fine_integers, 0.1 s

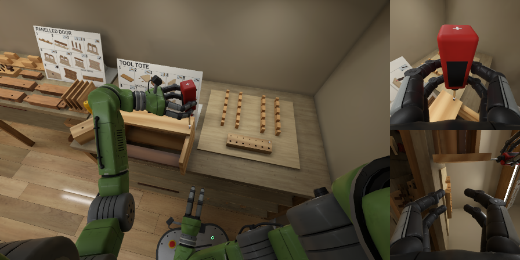R 284 -44 840, 94 -34 7, -7 2 100, 36, tips 18 -26 147, 18 26 146, -18 26 146, -18 -26 146. L 520 -45 1108, 16 -93 -33, -98 -17 1, 35, tips 19 25 146, 18 -25 145, -18 -25 144, -18 26 146. Base. Camera 102 -9 1560, 55 -7 -83, -13 -99 0
28436,-4445,84010,12999,9043,9791,3576,1828,-2602,14652,1842,2574,14611,-1842,2561,14623,-1842,-2626,14627,51999,-4458,110795,16009,-13385,11329,3459,1926,2548,14646,1842,-2511,14519,-1842,-2451,14432,-1842,2613,14650,0,0,0

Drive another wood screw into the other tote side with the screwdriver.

28446,-4460,84009,13002,9043,9791,3621,1827,-2662,14630,1842,2563,14617,-1842,2576,14600,-1842,-2656,14607,51990,-4442,110691,16030,-13382,11303,1971,1944,-1259,12738,1642,2481,11519,-2042,2456,11133,-2042,-2486,11650,4,4,-4
